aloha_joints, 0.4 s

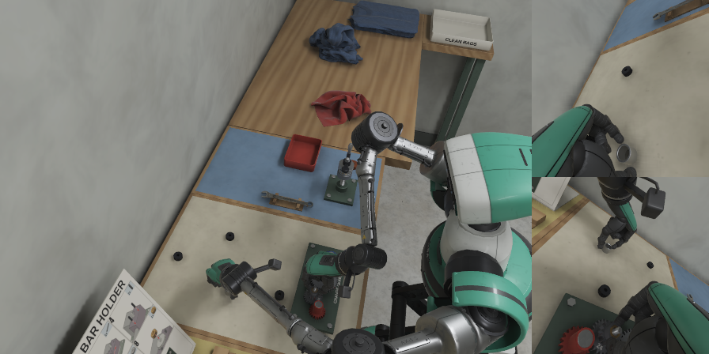R joints 121 0 -106 110 74 -87 124, 391 105 60, 2 0 -100, 98 -22 2, 8, tips 16 30 124, 16 61 125, 6 45 63, -10 43 56, -22 42 51. L joints 111 42 -115 82 114 -39 -21, 614 145 23, 0 0 -100, -65 76 0, 21, tips 15 -22 124, 15 -72 125, 6 -43 74, -10 -41 66, -21 -39 59. Torso joints 225. Base. Camera 374 826 1142, 16 -70 -70, -96 -26 4
[1.930, 0.740, -2.008, 1.433, 1.992, -0.686, -0.364, 0.22, 0.015, -0.022, 0.124, 0.015, -0.072, 0.125, 0.006, -0.043, 0.074, -0.010, -0.041, 0.066, -0.021, -0.039, 0.059, 2.121, 0.000, -1.856, 1.921, 1.285, -1.523, 2.160, 0.08, 0.016, 0.030, 0.124, 0.016, 0.061, 0.125, 0.006, 0.045, 0.063, -0.010, 0.043, 0.056, -0.022, 0.042, 0.051, 0.225, 0.000, 0.000, 0.000]

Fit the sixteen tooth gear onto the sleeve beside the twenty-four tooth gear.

[1.929, 0.739, -2.007, 1.431, 1.992, -0.686, -0.366, 0.16, 0.015, -0.027, 0.124, 0.015, -0.067, 0.125, 0.006, -0.044, 0.074, -0.010, -0.041, 0.066, -0.021, -0.039, 0.060, 2.120, -0.001, -1.857, 1.919, 1.284, -1.522, 2.161, 0.00, 0.016, 0.033, 0.123, 0.016, 0.058, 0.124, 0.006, 0.045, 0.063, -0.010, 0.044, 0.055, -0.021, 0.041, 0.051, 0.225, 0.000, 0.000, 0.000]
